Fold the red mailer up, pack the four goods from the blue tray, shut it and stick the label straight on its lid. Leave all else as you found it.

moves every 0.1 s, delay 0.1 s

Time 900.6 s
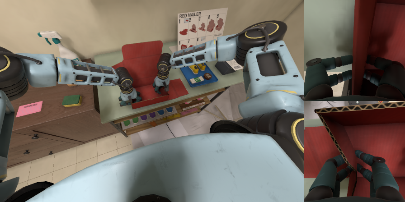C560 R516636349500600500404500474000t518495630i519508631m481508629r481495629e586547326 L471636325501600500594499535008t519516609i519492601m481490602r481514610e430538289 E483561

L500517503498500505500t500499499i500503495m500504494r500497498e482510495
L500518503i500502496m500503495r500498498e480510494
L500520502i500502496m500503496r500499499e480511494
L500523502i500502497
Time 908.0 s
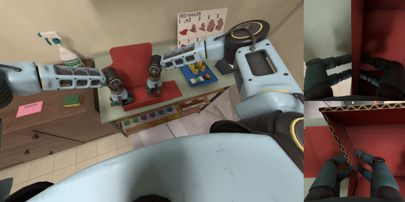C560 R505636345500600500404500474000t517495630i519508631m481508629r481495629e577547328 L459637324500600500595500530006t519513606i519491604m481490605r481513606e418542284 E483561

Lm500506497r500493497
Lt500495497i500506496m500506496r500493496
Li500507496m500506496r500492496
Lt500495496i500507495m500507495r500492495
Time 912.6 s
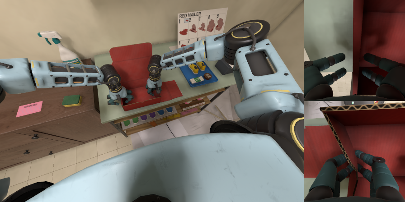C560 R505636345500600500404500474000t517495630i519508631m481508629r481495629e577547328 L458631324500600500595500530034t519525610i519475609m481475609r481525609e417539283 E483561

hold
hold
Ri500471481r500527482
L501499502
L503485503
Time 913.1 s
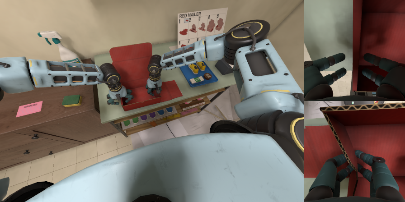C560 R505636345500600500404500474000t517495630i519508631m481508629r481495629e577547328 L459631324500600500595500530034t519525610i519475609m481475609r481525609e417538283 E483561

L509470506t500496499i500505500m500505500r500495500
L528468515
L547480523t500496500
L551510525t500499499i500503499m500502499r500497499
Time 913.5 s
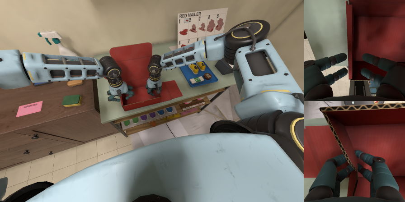C560 R505636345500600500404500474000t517495630i519508631m481508629r481495629e577547328 L465622328500600500595500530026t519522609i519479609m481479609r481521609e421536285 E483561

L543537521t500497498i500506497m500505497r500495497
L526553514t500499500i500501500m500501500r500499500
L512556508m500499501r500501501e495526501
L504548504i500498501e487519497
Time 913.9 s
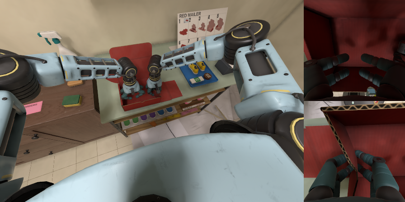C560 R505636345500600500404500474000t517495630i519508631m481508629r481495629e577547328 L476634332500600499595500530022t519520609i519482609m481481608r481519608e432545291 E483561

L500538502e483510495
L500528502i500499500e479507494
L500521501
L500514502
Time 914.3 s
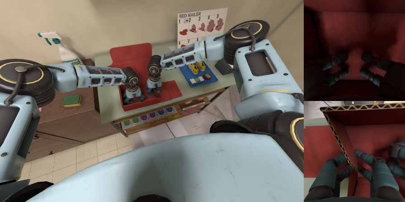C560 R505637345500600500404500474000t517495630i519508631m481508629r481495629e577547328 L476643333500600500595500530023t519520609i519481608m481480609r481520609e434551292 E483561

hold
Li500499501m500500501
hold
Li500499502
Lt500501502m500501502r500501502
Rt501514493i500474484m500477486r500523485
Rt501507497i500481490m500483491r500517491 Li500499503m500501503
Rt501485505i500508504m500509505r500490505 Lt500501503r500501503
Rt501461506i500532506m500536507r500462507 Lm500500503
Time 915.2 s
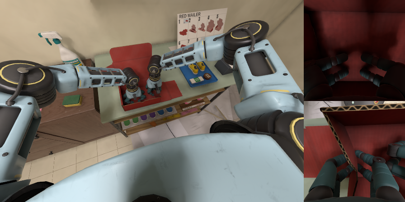C560 R505637346500600500404500474000t517494630i519508631m481508629r481494630e576548329 L476644333500600500595500530023t519520608i519481608m481480608r481520608e434551292 E483561

Rt501444501i500550502m500553503r500451504 Li500498503r500501503
Ri500544500m500544501r500451499 Lr500502503
Ri500528497m500532495 Lm500499503
Rt500489497i500521495r500477494
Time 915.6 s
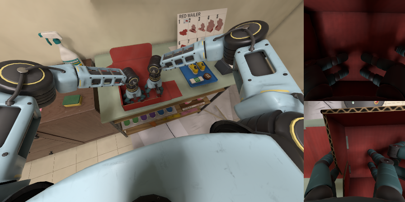C560 R505637346500600500404500474093t518441634i519550635m481554635r481448635e576548329 L476643333500600500595500530023t519520609i519481609m481480609r481519609e434551292 E483561

Rt500495498i500513496r500489496
Rr500495498
R501493502t500511499i500491498m500489499r500511499 Li500497503
R501480502i500489500r500512500 Lt500502502m500499503
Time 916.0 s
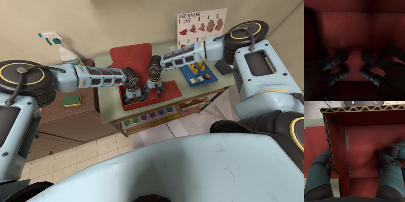C560 R505637346500600500404500474111t518434631i519565631m481565631r481434631e577548329 L476643333500600500595500530023t519520609i519481609m481480609r481519609e434551292 E483561

R501469502t500511500i500488500m500489500r500512500
R502465501t500511500i500489500m500489500r500511500 Lr500503503
R508466503500494500500t500512498i500489499m500488498r500511500
R517469505500483501500t500511494i500489494m500489494r500511495
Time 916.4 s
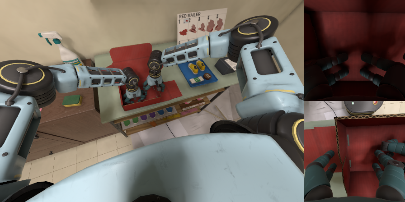C560 R505628346500600500404500473084t518450631i519551631m481551631r481449631e580543328 L476643333500600500595500530023t519520609i519481609m481480609r481520609e434551292 E483561

R524475507500472501500t500513486i500488488m500488487r500511489
R528484507500465502500t500515483i500483483m500484483r500516484 Lm500498503
R527491507500461502500t500513486i500486485m500486485r500515484e501490498 Li500496503
R526496507500459502500t500501500i500497499m500497499r500504499
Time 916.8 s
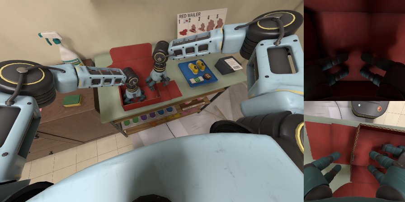C560 R511619347498600501415498447050t519468617i519534619m481534619r481465620e589541325 L476643333500600500595500530023t519520609i519481609m481481609r481520609e434551292 E483561

R525497507500458502500t500506498i500489496m500489496r500512495
R525498507500458502500t500502499i500498499m500498499r500501499
R524498507501458502500t500509494i500489494m500489494r500510494 Lm500498504r500504503
R524498507501458502500t500510493i500485491m500485491r500515491 Lm500497504
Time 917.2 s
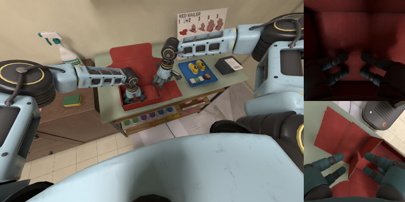C560 R519618349495600499447497416036t519474613i519526615m481526614r481474615e596541321 L476643333500600500595500530023t519520609i519481609m481481609r481520609e434551292 E483561

R524499508501458502500t500498499i500502498m500502498r500498497 Li500495504
R524500508501458503500m500507500r500494499
R524501508502458503500i500510502
R524502508503458503500e499494500
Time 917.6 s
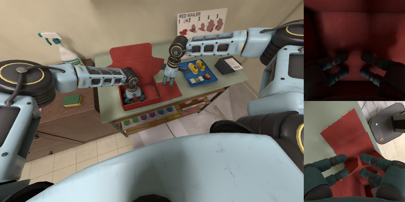C560 R526617350493600498489497401034t519474611i519524612m481524611r481476611e602543318 L476643333500600500595500530023t519520609i519481609m481481609r481520609e434551292 E483561

R525502509503458503500
R524502509503458503500 Lt500503503
R524502509503458503500 Lm500496504
R524502509503458504500 Li500494504
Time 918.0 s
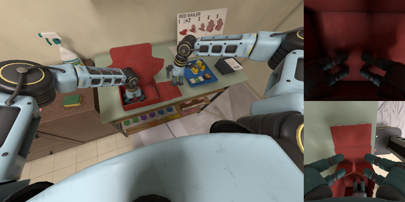C560 R533617352490600498534501406038t519473612i519527612m481527611r481473612e607544314 L476643333500600500595500530023t519520609i519481609m481481609r481520609e434551292 E483561

R525503509503457504500 Lt500503502
R526503509504455504500
R523509511504452503500t500502499i500498499m500498499r500502499 Lr500505503
R516521513505449502500t500504499i500495498m500495498r500505498e488499511
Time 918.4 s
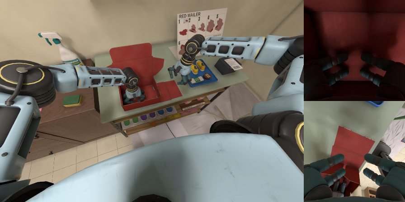C560 R541617355487599497573507432038t519473612i519527612m481527611r481473612e611546310 L475643333500600500595500530023t519520609i519481609m481481609r481520609e434551292 E483561

R511536513506443501500t500501499i500498499m500498499r500502499e481500517
R508549512508435500500i500501500m500501500r500499500e475504522
R506555508508437500500i500502500r500498500 Lm500495504
R505553503507447500500 Li500493503
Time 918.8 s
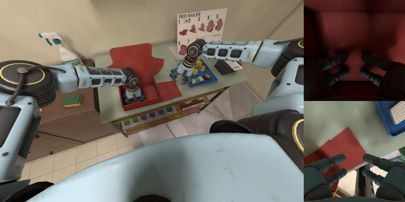C560 R545627358489599496599511487035t519474611i519525611m481525610r481475611e608549313 L475643333500600500595500530023t519520609i519481609m481481609r481520609e434551292 E483561

R502547500505463501500
R500539499503479501500
R499530500
R498520501500497502500
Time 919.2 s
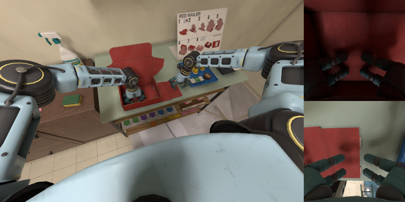C560 R545641358490599497596510527036t519474611i519526611m481526611r481474611e605553315 L475643333500600500595500530024t519520609i519480609m481480609r481520609e434551292 E483561

R496511501499499503500 Li500494504
R493507500
R490507499498500503500 Lm500494505
R489507498i500502502m500502502
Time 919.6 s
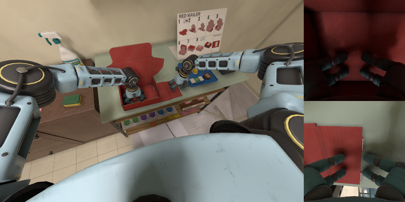C560 R544643358489599497595512529035t519474611i519525609m481525609r481474611e605554316 L475643333500600500595500530024t519520609i519480609m481480609r481520609e434551292 E483561

R490507498
Lr500506503
R495506499499500503500m500503502 Lt500504503
R495504499498500504500i500502502m500502502 Lr500506504
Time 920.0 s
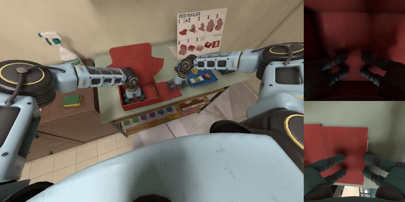C560 R542643358488599497595512529035t519474611i519526610m481526610r481474611e604554317 L475643333500600500595500530024t519520609i519479609m481480609r481520609e433551292 E483561

R495500499497500507500i500502502m500502502
R495495499496500510500m500502502
R495489499495500513500 Li500495505
R494483499494500517500
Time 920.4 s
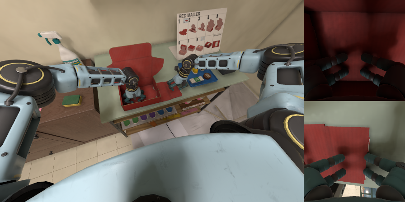C560 R541641357482598495594519529038t519474611i519528612m481528612r481474611e606554315 L475643333500600500595500530024t519520609i519479609m481480609r481520609e433551292 E483561

R491477499493500520500m500499499
R488474498493500522500i500497498m500497498
R487478498494500519500i500496496m500496496 Lm500494504
R488487498496500513500i500495496m500495496 Li500496504
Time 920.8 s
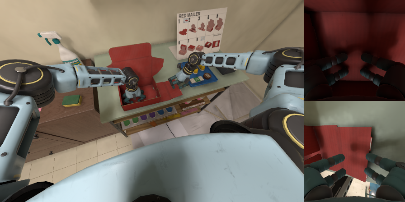C560 R539633356463592489588538527040t519474611i519530614m481530614r481474611e610554310 L475643333500600500595500530026t519520610i519478610m481479610r481521609e433550292 E483561

Ri500495495m500495495 Li500497503r500504503
R492502499498500504500i500496496m500496496 Li500498503
Ri500497497m500497497 Lt500503502i500499503m500497504
hold
